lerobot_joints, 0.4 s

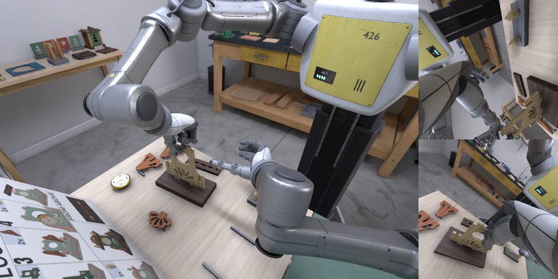R joints 96 34 -111 56 -48 107 16, 610 -154 157, -6 -2 -100, -96 -26 6, 0, tips 19 44 122, 19 60 123, 7 49 67, -11 47 60. L joints 44 31 -42 86 -63 78 14, 525 -49 151, 17 -94 -30, 97 10 23, 101, tips 9 8 134, 25 -109 135, 7 -109 136, -11 -110 131. Torso joints 745. Base. Camera 817 249 539, -47 -63 -61, -79 62 -2
{"right_j1.pos": 96.0, "right_j2.pos": 34.0, "right_j3.pos": -111.3, "right_j4.pos": 55.9, "right_j5.pos": -48.4, "right_j6.pos": 106.5, "right_j7.pos": 15.8, "right_grip.pos": 0, "right_thumb_x.pos": 18.5, "right_thumb_y.pos": 43.7, "right_thumb_z.pos": 122.0, "right_index_x.pos": 19.2, "right_index_y.pos": 59.6, "right_index_z.pos": 123.3, "right_middle_x.pos": 7.2, "right_middle_y.pos": 49.0, "right_middle_z.pos": 67.5, "right_ring_x.pos": -10.7, "right_ring_y.pos": 46.6, "right_ring_z.pos": 60.4, "left_j1.pos": 44.2, "left_j2.pos": 30.9, "left_j3.pos": -42.0, "left_j4.pos": 85.8, "left_j5.pos": -63.3, "left_j6.pos": 77.9, "left_j7.pos": 14.3, "left_grip.pos": 97, "left_thumb_x.pos": 9.1, "left_thumb_y.pos": 7.7, "left_thumb_z.pos": 133.5, "left_index_x.pos": 25.1, "left_index_y.pos": -109.4, "left_index_z.pos": 135.3, "left_middle_x.pos": 6.6, "left_middle_y.pos": -109.4, "left_middle_z.pos": 135.6, "left_ring_x.pos": -11.4, "left_ring_y.pos": -110.0, "left_ring_z.pos": 131.3, "t1.pos": 745.2, "forward.pos": 0.0, "left.pos": 0.0, "turn_left.pos": 0.0}

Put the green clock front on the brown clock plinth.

{"right_j1.pos": 95.1, "right_j2.pos": 33.6, "right_j3.pos": -111.5, "right_j4.pos": 55.5, "right_j5.pos": -48.8, "right_j6.pos": 105.8, "right_j7.pos": 15.6, "right_grip.pos": 0, "right_thumb_x.pos": 19.5, "right_thumb_y.pos": 67.7, "right_thumb_z.pos": 109.0, "right_index_x.pos": 24.4, "right_index_y.pos": 37.7, "right_index_z.pos": 109.2, "right_middle_x.pos": 7.1, "right_middle_y.pos": 48.2, "right_middle_z.pos": 68.1, "right_ring_x.pos": -10.7, "right_ring_y.pos": 46.7, "right_ring_z.pos": 60.4, "left_j1.pos": 44.2, "left_j2.pos": 30.8, "left_j3.pos": -42.0, "left_j4.pos": 85.8, "left_j5.pos": -63.3, "left_j6.pos": 77.9, "left_j7.pos": 14.3, "left_grip.pos": 97, "left_thumb_x.pos": 9.4, "left_thumb_y.pos": 7.6, "left_thumb_z.pos": 133.6, "left_index_x.pos": 25.0, "left_index_y.pos": -109.4, "left_index_z.pos": 135.4, "left_middle_x.pos": 6.6, "left_middle_y.pos": -109.5, "left_middle_z.pos": 135.6, "left_ring_x.pos": -11.3, "left_ring_y.pos": -109.6, "left_ring_z.pos": 131.2, "t1.pos": 745.2, "forward.pos": 0.1, "left.pos": 0.1, "turn_left.pos": 0.0}
